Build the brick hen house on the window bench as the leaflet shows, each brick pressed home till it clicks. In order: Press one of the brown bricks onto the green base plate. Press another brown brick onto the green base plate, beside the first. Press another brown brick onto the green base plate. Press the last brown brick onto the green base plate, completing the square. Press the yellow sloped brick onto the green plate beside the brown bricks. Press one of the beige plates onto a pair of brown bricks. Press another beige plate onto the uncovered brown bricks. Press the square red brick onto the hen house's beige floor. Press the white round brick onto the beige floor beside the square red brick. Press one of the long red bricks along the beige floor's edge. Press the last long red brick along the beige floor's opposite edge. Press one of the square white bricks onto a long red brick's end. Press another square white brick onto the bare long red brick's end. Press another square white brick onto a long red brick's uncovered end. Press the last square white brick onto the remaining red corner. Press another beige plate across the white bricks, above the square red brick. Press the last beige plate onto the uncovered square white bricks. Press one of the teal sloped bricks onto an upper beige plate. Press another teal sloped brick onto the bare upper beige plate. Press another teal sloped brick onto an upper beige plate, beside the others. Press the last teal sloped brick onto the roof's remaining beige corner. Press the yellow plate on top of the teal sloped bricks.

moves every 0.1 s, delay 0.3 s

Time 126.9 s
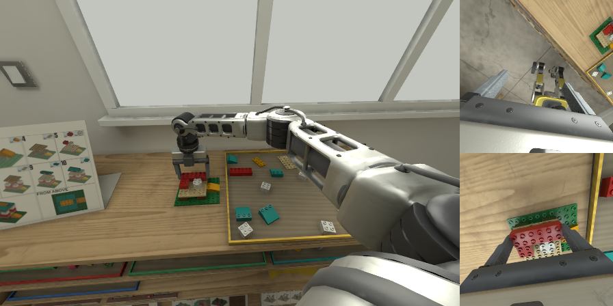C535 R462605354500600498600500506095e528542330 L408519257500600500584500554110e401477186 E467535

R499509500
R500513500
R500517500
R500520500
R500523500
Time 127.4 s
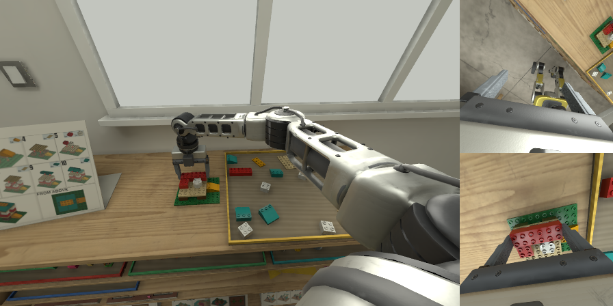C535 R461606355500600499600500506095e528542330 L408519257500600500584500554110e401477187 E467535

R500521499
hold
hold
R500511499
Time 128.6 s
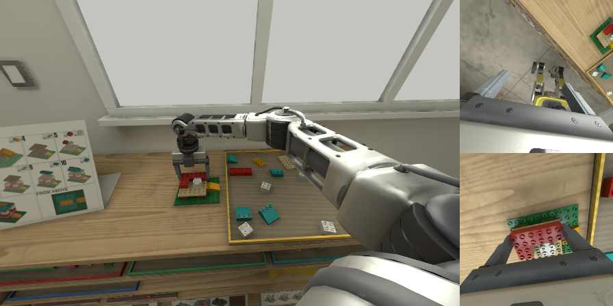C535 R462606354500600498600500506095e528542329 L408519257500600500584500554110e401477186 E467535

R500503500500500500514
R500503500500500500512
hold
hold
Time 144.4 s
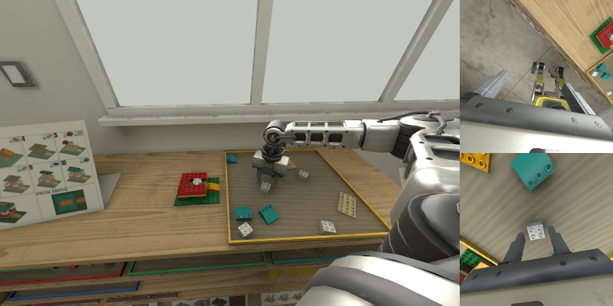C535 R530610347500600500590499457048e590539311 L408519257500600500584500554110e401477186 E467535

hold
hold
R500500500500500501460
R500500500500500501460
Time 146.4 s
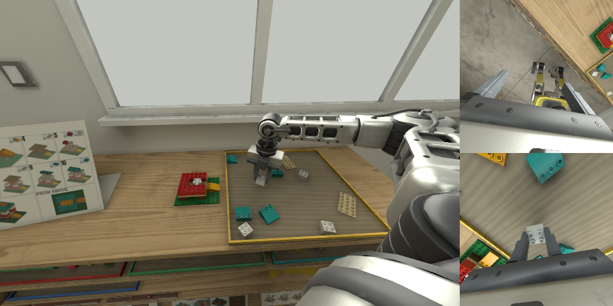C535 R520601348500600500592500461031e585538316 L408519257500600500584500554110e401477186 E467535

R446493504500488500500
R446492505500487501500
R446492505500488501500
R445494504501488500500
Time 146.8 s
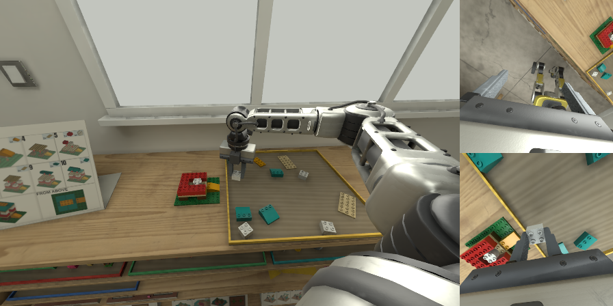C535 R496598350501600500597499477031e564538327 L408519257500600500584500554110e401477186 E467535

R445495504501489500500
R447497504500490501500
R454500504500492501500
R462503504501493500500
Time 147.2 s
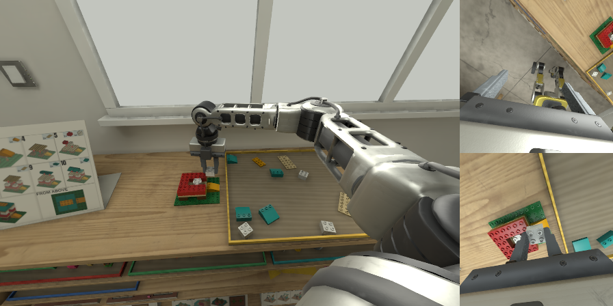C535 R473595352501600500600499494031e541537331 L408519257500600500584500554110e401477186 E467535

R474506503501495500500
R486508502
R493506501500499501500
R496503501
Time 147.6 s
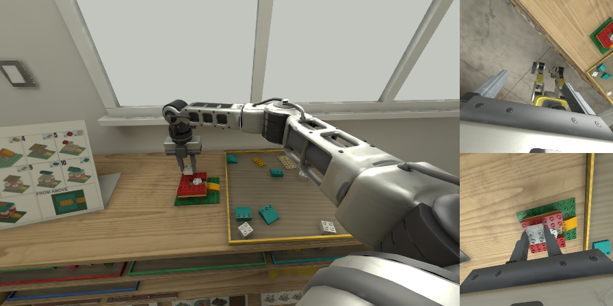C535 R456596353501600500600499505031e523538329 L408519257500600500584500554110e401477186 E467535

hold
hold
hold
hold
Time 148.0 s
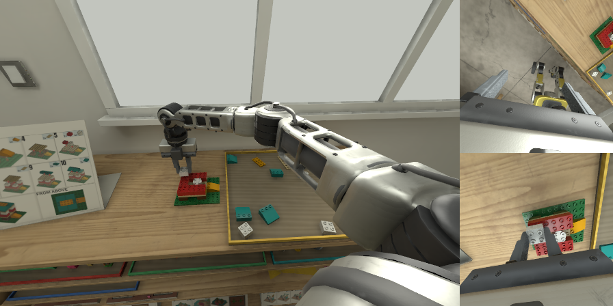C535 R454598354500600499600500506031e521539328 L408519257500600500584500554110e401477186 E467535

hold
R500503500
R501506500
R501507500
R500505500
R501503499
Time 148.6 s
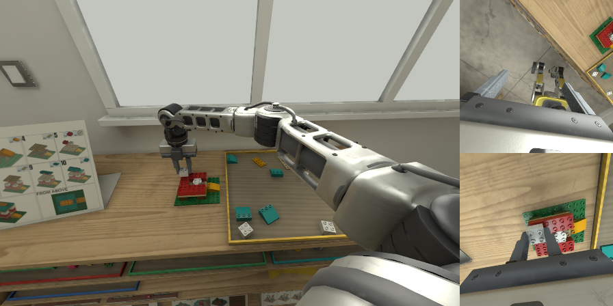C535 R454599354500600500600500506031e521540328 L408519257500600500584500554110e401477186 E467535

hold
R501501500
R501502502
R499502502
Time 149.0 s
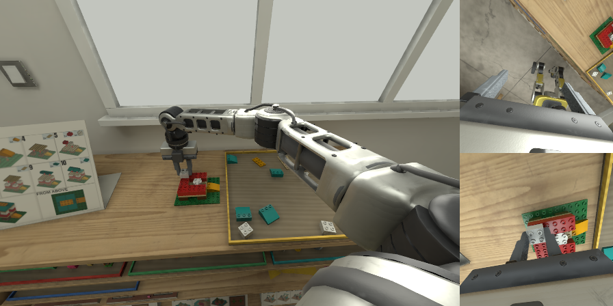C535 R454600354499600500600501506031e521540328 L408519257500600500584500554110e401477186 E467535

R498502501
R498502499
R499502498
R501502498
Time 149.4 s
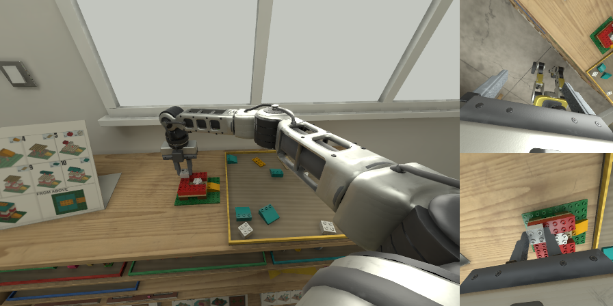C535 R454600354500600499600500506031e520540328 L408519257500600500584500554110e401477186 E467535

R502502499
R501505500
R500508501
R500511501
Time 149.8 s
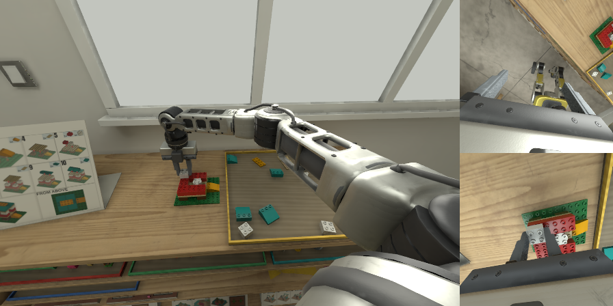C535 R454600354499600500600501506031e521540328 L408519257500600500584500554110e401477186 E467535

R500512501
hold
R501511501
hold
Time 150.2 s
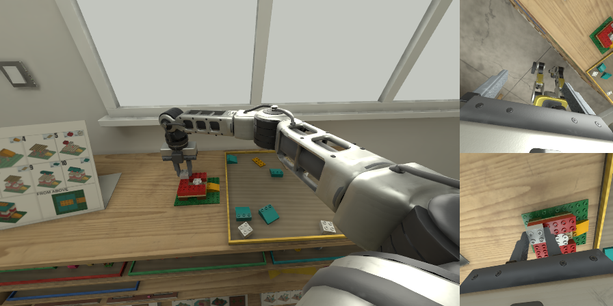C535 R453601354500600500600500506031e520541328 L408519257500600500584500554110e401477187 E467535

hold
R501507501
R501503501
R501499501
R500497501
R500497500
hold
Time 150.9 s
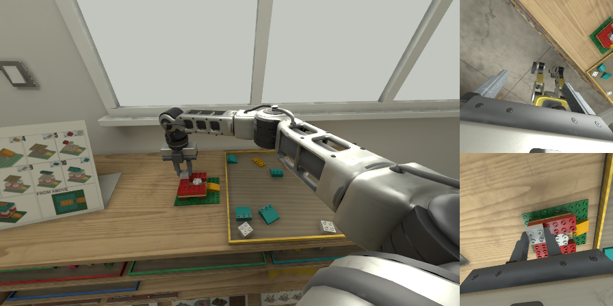C535 R454601354500600500600500506031e521541328 L408519257500600500584500554110e401477186 E467535

hold
hold
R500500500
R500502500500500500514
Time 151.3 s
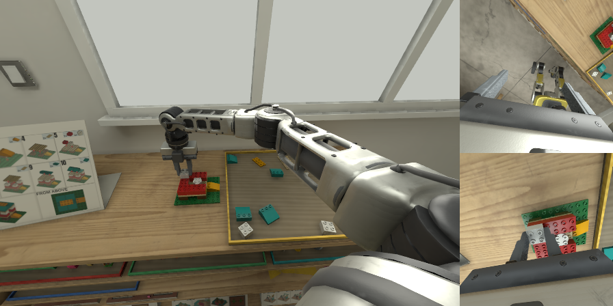C535 R454601354500600500600500506031e521540328 L408519257500600500584500554110e401477186 E467535

R500502500500500500512
hold
hold
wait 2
R500492499
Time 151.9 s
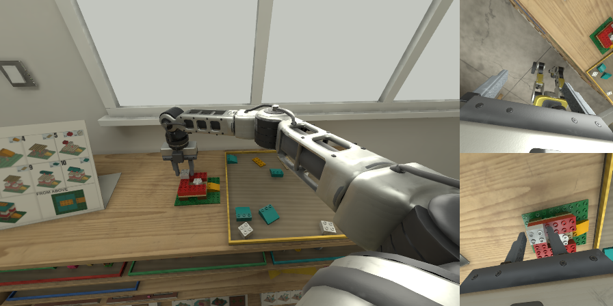C535 R454601354499600500600501506043e521541328 L408519257500600500584500554110e401477186 E467535

R502483499
R511477496
R523477491
R537485486500501500500
R546494482500502500500e551494505
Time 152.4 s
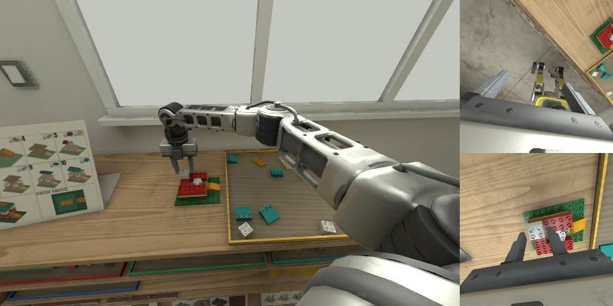C535 R456595353499600500600501506043e524538329 L408519257500600500584500554110e401477186 E467535

R550500480500503499500e554496501
R551503479499503499500e553500498
R551506479499504499500e552502493
R551506480499504500500
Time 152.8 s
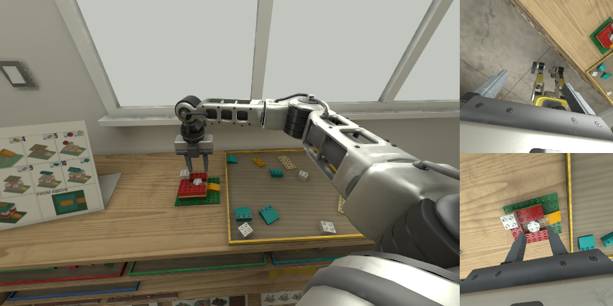C535 R474591346499600501600501503043e545535331 L408520257500600500584500554110e401477186 E467535

R551506480499503500500
R551507480500503499500
R551506480500504499500
R551506479499504499500
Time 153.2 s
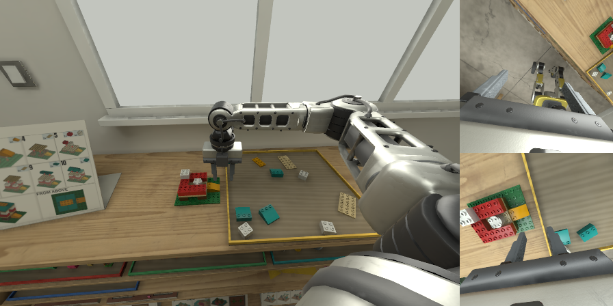C535 R496593337499600500600501498043e568536326 L408519257500600500584500554110e401477186 E467535

R551506479499504500500
R551507480500504500500
R550506480500504499500
R550506479499503499500
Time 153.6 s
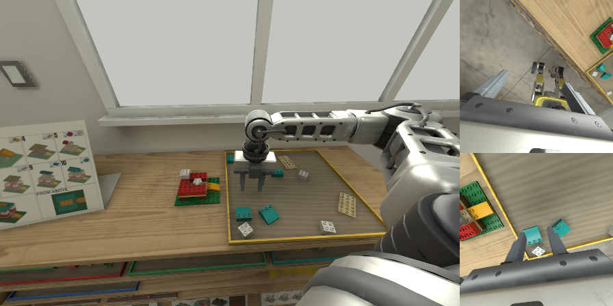C535 R518596327499600500600501492043e589536313 L408519257500600500584500554110e401477186 E467535

R550506480499503500500
R551506480500503499500e532497440
R550505480500503499500e525497437
R548505481500503500500e517496437
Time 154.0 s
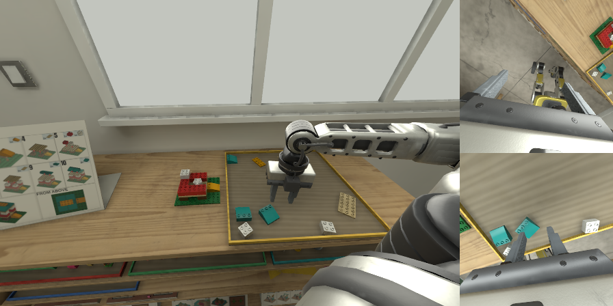C535 R540598318499600500599501487043e606535291 L408519257500600500584500554110e401477186 E467535

R543505483499503500500e511494443
R536506485e504494455
R526509490500501499500e501496470
R516510494
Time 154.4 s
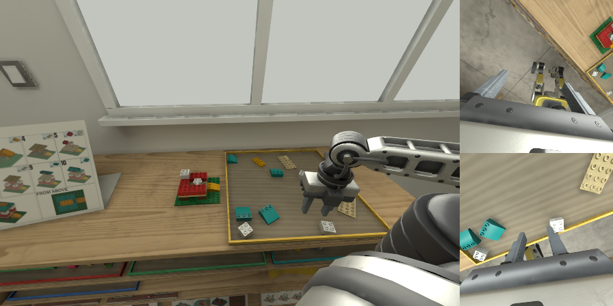C535 R560601310499600500599501483043e615533264 L408520257500600500584500554110e401477186 E467535

R507506497
R502502499
hold
hold
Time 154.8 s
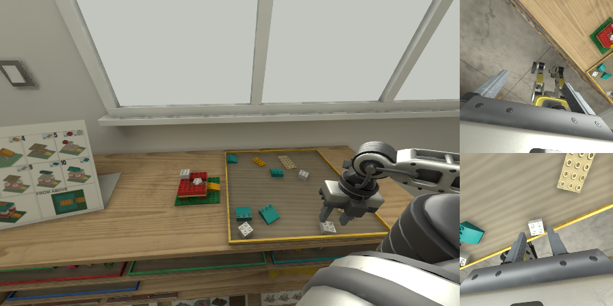C535 R568604307500600500598500482043e615531254 L408519257500600500584500554110e401477186 E467535

hold
R499507500500501500500
R498513500
R499516500
R500515500
R500512500
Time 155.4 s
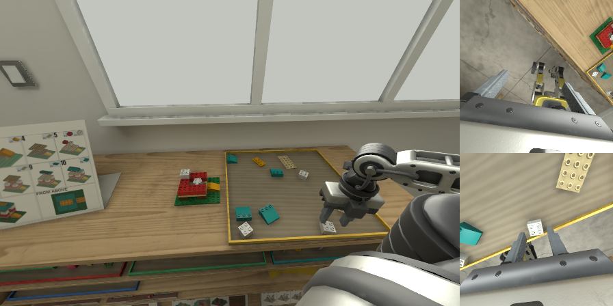C535 R568606307500600500598500481043e615531256 L408519257500600500584500554110e401477186 E467535

R500508500
R500504500
hold
hold
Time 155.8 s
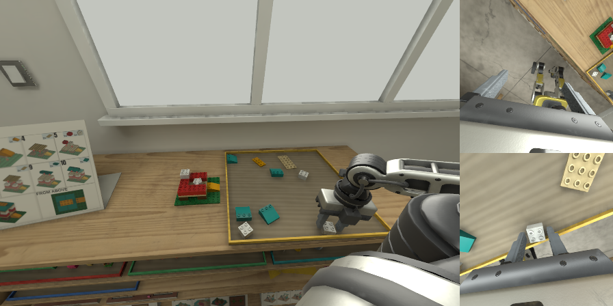C535 R568612307500600500598500481043e615531258 L408519257500600500584500554110e401477186 E467535

R500500499500500500460
R500500499500500500460
R500500500500500500469
hold
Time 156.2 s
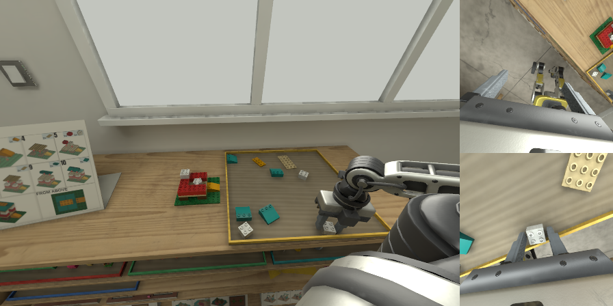C535 R568612307500600500598500481031e615531258 L408519257500600500584500554110e401477186 E467535

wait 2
R500492500e500504495
R498483500
R490477503
R480476505
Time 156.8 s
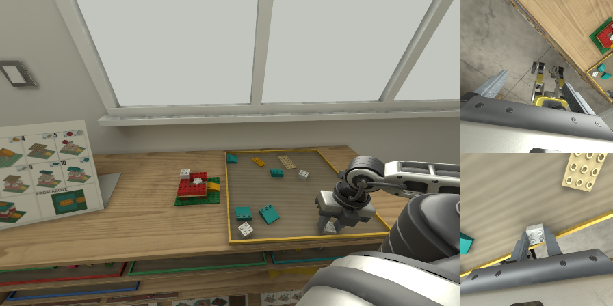C535 R568612307500600500598500481031e615532257 L408519257500600500584500554110e401477186 E467535

R466482509499498500500
R456489512
R451493514500497500500
R450494514500497500500
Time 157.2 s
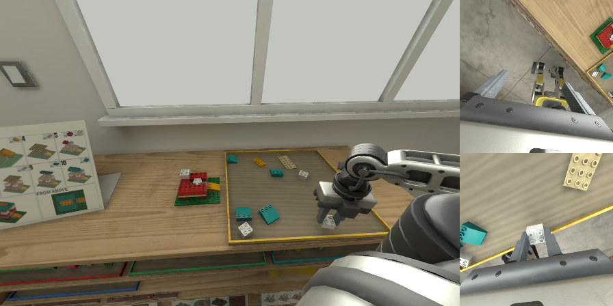C535 R562602308500600500598500481031e614533265 L408519257500600500584500554110e401477186 E467535

R450494513500497500500
R449494513500496501500
R449494514500496501500
R449494514500496501500
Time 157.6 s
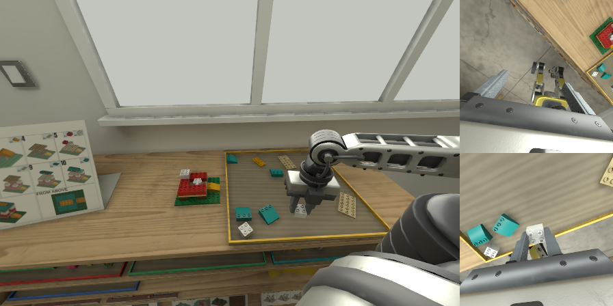C535 R540599314501600500599499486031e605535293 L408519257500600500584500554110e401477186 E467535

R450494513501496500500e455498542 Le500500500
R450494513501496500500
R450494513500496501500
R450494513500496501500
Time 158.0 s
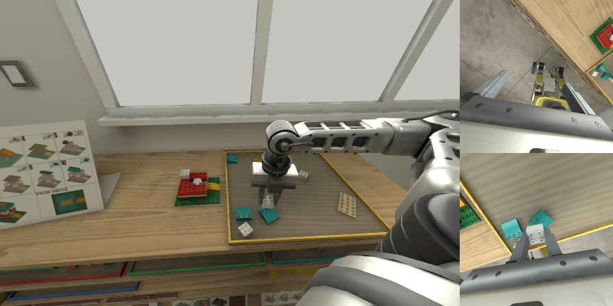C535 R518596320500600499600500492031e587536314 L408519257500600500584500554110e401477186 E467535

R450494513500496501500
R450493514500497501500
R450494514500497500500
R450496513501496500500
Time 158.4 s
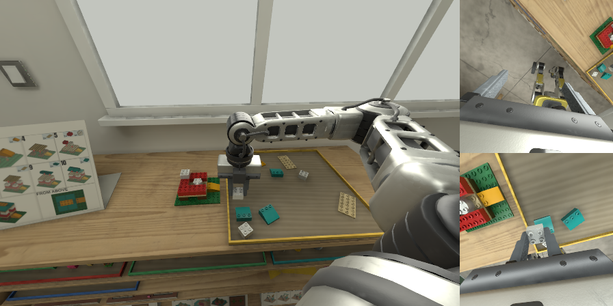C535 R496594326501600500600499498031e565536326 L408519257500600500584500554110e401477186 E467535

R450497513501496501500
R452498513501497501500e452497501
R458501512500498501500e458498499
R466503510500498501500
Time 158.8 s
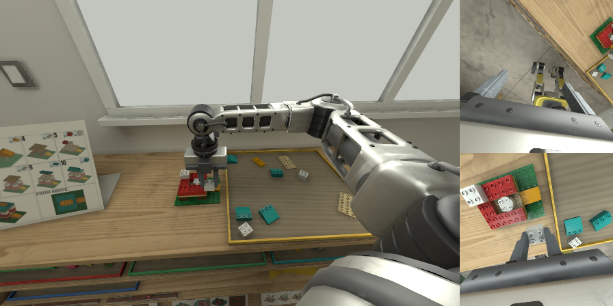C535 R474592332501600500600499503031e544535331 L408519257500600500584500554110e401477186 E467535

R477506507
R487508504501499500500
R494506503
R497503502
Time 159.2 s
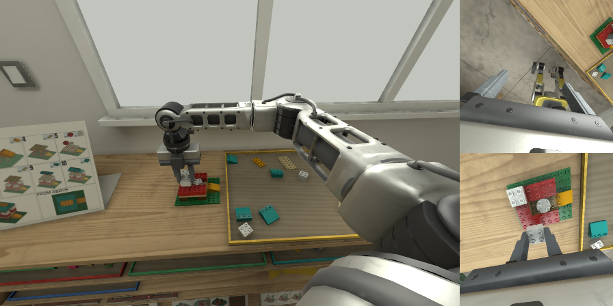C535 R457593337500600499600500506031e528536330 L408520257500600500584500554110e401477186 E467535

hold
hold
hold
hold
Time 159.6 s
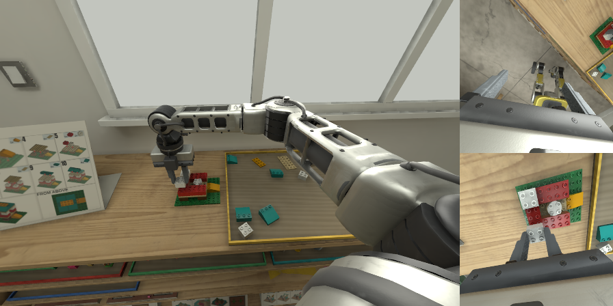C535 R455595338500600500600500506031e526536329 L408520257500600500584500554110e401477186 E467535

hold
R501502500
R501505499
R501510499
R500512500
R500510501
R500506500
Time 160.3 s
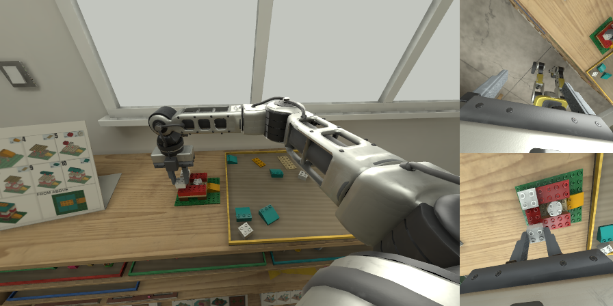C535 R455596338500600500600500507031e526537329 L408520257500600500584500554110e401477186 E467535

R501503501
hold
R500501501
R498501501
